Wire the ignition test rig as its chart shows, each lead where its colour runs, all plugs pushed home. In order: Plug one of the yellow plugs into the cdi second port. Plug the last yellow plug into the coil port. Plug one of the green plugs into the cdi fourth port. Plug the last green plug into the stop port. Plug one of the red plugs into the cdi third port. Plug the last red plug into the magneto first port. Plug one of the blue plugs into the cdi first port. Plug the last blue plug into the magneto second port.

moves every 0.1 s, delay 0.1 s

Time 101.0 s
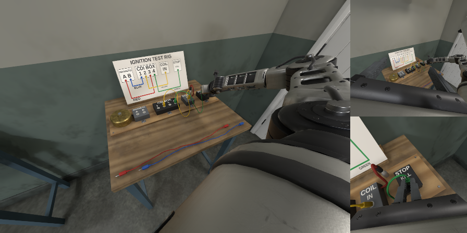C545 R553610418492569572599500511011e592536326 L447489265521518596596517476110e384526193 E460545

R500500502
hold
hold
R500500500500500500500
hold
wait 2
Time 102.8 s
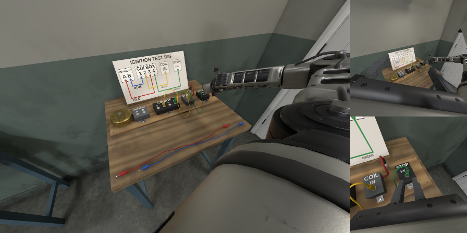C545 R555599406501569573595477521022e599532319 L447489265521518596596517476110e384526192 E460545

R504493473498489474500
R504497471496490474500
R504500471494490474500
R504502472493489474500
R503504472492489475500
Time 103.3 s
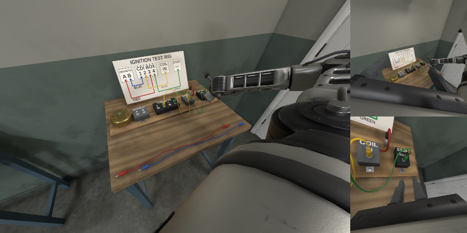C545 R557597390521568570566438541022e601531316 L447489265521518596596517476110e384526192 E460545

R503505471490490476500
R503505471488490476500
R503504472487490477500
R502504472486489478500
R502504471485489479500
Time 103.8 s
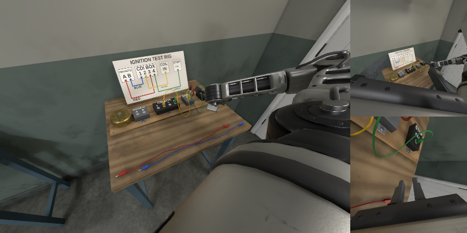C545 R558599374538569562523428566022e600532318 L447489265521518596596517476110e384526192 E460545

R502504472484490480500
R503504472483490481500
R503505472481489482500
R504507473480489483500
R508510476480489484500
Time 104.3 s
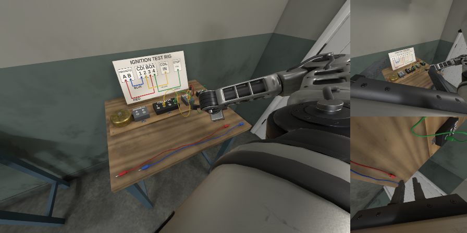C545 R560601359552570548483453587022e597534321 L447489265521518596596517476110e384526192 E460545

R512514482479489485500
R517516493478489487500
R519517503480490489500
R518515507486493493500
R514512507492496497500
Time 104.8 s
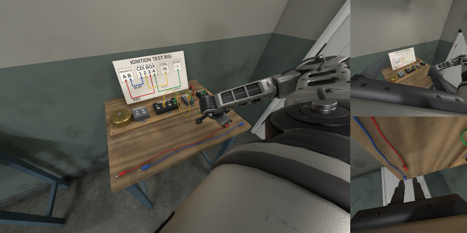C545 R568609354562571533458495591022e596535322 L447489265521518596596517476110e384526192 E460545

R509508504
R505504502
R502502501500500500500
hold
hold
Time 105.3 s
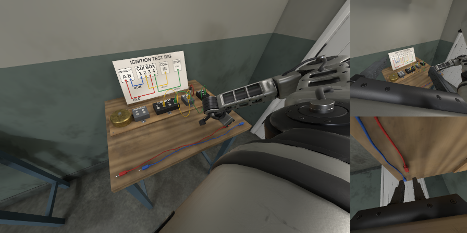C545 R572612355562572531456500590022e596535322 L447489265521518596596517476110e384526192 E460545

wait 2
R502505501
R504511502
R504515502
R503516501
R502515500500501500500
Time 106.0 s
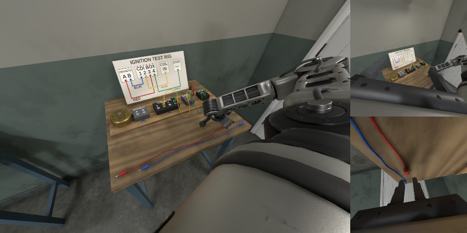C545 R573617356562572531456500590022e595536322 L447489265521518596596517476110e384526192 E460545

R500513500
R500509500
R500506500
hold
hold
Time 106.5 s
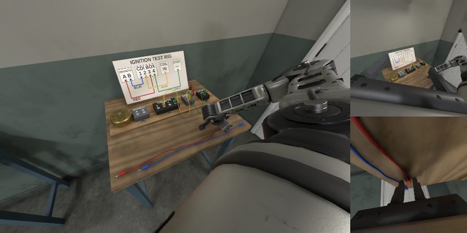C545 R573623356563572530457500590022e593538324 L447489265521518596596517476110e384526192 E460545

R500500500500500500478
hold
hold
hold
hold
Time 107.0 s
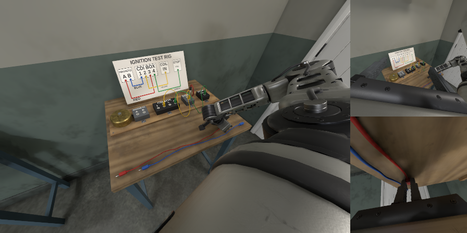C545 R573623356563572530457500590011e593538324 L447489265521518596596517476110e384526192 E460545

hold
R497487499501500501500
R494474497504501502500
R492465495512504506500
R490461496520507512500
R484462499522509515500
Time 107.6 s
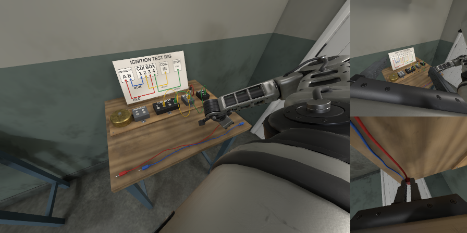C545 R570611355558572537461485591011e597534321 L447489265521518596596517476110e384526192 E460545

R478466503521509517500
R470476510520509519500
R465485515519509520500
R462492517517508521500
R461495518516508523500
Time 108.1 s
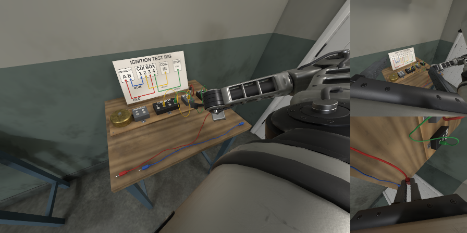C545 R555597359541572557490442581011e600531318 L447489265521518596596517476110e384526192 E460545

R461496519514508525500
R461497519511508525500
R461497518509508526500
R460497519508508527500
R460497519506508527500
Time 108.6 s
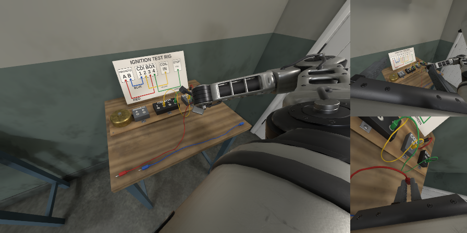C545 R533595369517571568534431564011e594535324 L447489265521518596596517476110e384526192 E460545

R460496518504507527500
R461496518502507528500
R461496518500508528500e488502509
R461497518498508527500
R461499518496507527500
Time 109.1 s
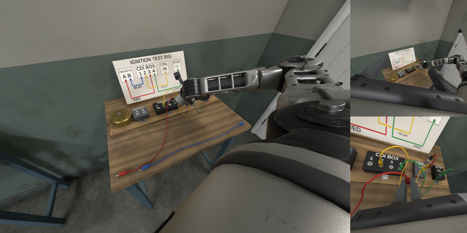C545 R511593380490570571574458552011e587538329 L447489265521518596596517476110e384526192 E460545

R464508519493507527500
R470516519492507526500
R482522514494504518500
R492522509497502509500
R497517506
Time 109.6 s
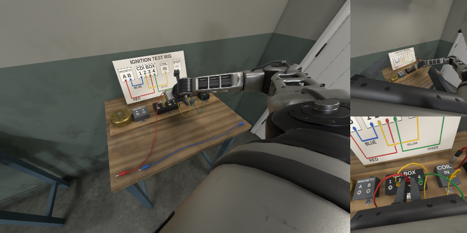C545 R496600389468569565589498545011e580542333 L447489265521518596596517476110e384526192 E460545

R499510503
R500505501500500500500
hold
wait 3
R500501500
R500502500
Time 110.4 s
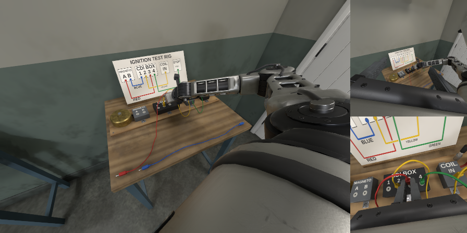C545 R495604391467569565589500545011e579545333 L447489265521518596596517476110e384526193 E460545

R500504499
R500505499
R500506500
R500506500
R500505500
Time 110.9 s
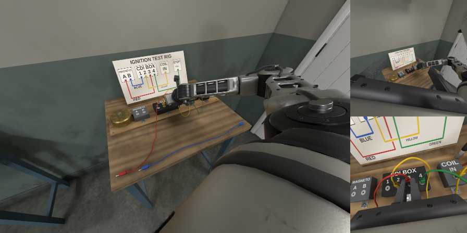C545 R495606390467569565589500545011e578546333 L447489265521518596596517476110e384526193 E460545

R501505499
R501507499
R501508499
R501509499
R501509499
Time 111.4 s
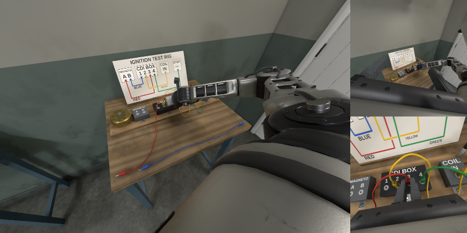C545 R495608390467568566589500545011e578547333 L447489265521518596596517476110e384526193 E460545

R501511499
R501513499498500499500
R501515499
R501515499
R501515499
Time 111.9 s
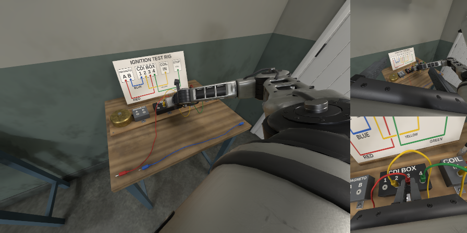C545 R495610391467567566589500545011e577548334 L447489265521518596596517476110e384526193 E460545

R501518499
R501520499
R500502500498500499500
hold
hold
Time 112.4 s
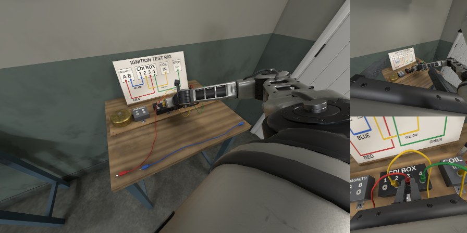C545 R495610391467567567589500545011e578548333 L447489265521518596596517476110e384526193 E460545

hold
hold
hold
R501501498498500499500
R501500498
